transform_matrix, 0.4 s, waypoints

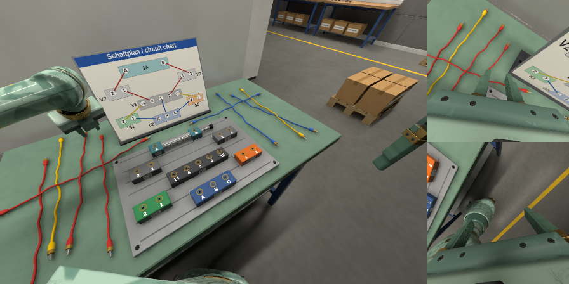R 342 -349 260, 0 0 -100, 0 -100 0, 110. L 472 456 151, 26 42 -87, 85 -53 0, 32. Base. Head 6 47. Camera 144 8 497, 67 7 -74, 11 -99 0
right matrix: 1.000 0.000 -0.001 0.342 0.000 -1.000 0.001 -0.349 -0.001 -0.001 -1.000 0.260; gripper: 0.110
left matrix: 0.465 0.845 0.263 0.472 0.731 -0.535 0.424 0.456 0.499 -0.005 -0.867 0.151; gripper: 0.032
base: 0.000 0.000 0.000
head: 0.106 0.826

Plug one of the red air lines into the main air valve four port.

left matrix: 0.587 0.587 0.557 0.543 0.430 -0.809 0.400 0.596 0.686 0.004 -0.728 0.108
